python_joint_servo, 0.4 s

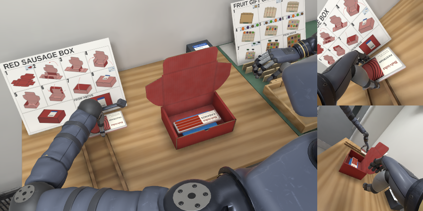R joints 71 72 -81 88 153 -63 -88, 505 -281 180, 9 49 -87, 15 85 50, 50, tips 15 14 124, 21 79 125, 4 80 125, -13 80 122, -27 82 109. L joints 66 62 -78 95 53 -53 43, 604 353 72, 0 2 -100, -100 -2 0, 84, tips 16 1 125, 21 -99 126, 4 -98 126, -13 -98 121, -28 -96 107. Torso joints 702. Base. Camera -54 317 832, 65 -20 -74, -34 -94 -4
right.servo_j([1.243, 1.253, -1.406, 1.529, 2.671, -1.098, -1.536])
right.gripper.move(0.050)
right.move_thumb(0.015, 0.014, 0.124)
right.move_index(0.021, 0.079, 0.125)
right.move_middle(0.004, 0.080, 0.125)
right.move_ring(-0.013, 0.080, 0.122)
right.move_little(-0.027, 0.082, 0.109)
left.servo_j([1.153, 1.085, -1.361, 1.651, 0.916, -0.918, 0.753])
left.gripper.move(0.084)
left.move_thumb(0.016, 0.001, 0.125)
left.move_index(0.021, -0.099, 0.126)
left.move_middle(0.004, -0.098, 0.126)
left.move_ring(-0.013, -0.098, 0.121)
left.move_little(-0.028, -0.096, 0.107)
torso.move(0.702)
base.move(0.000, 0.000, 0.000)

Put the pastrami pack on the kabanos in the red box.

right.servo_j([1.243, 1.253, -1.406, 1.528, 2.671, -1.098, -1.536])
right.move_ring(-0.013, 0.079, 0.122)
right.move_little(-0.027, 0.081, 0.109)
left.servo_j([1.197, 1.140, -1.316, 1.949, 0.888, -1.130, 0.916])
left.gripper.move(0.070)
left.move_thumb(0.015, -0.034, 0.123)
left.move_index(0.020, -0.078, 0.129)
left.move_middle(0.004, -0.087, 0.125)
left.move_ring(-0.012, -0.091, 0.122)
left.move_little(-0.029, -0.097, 0.106)
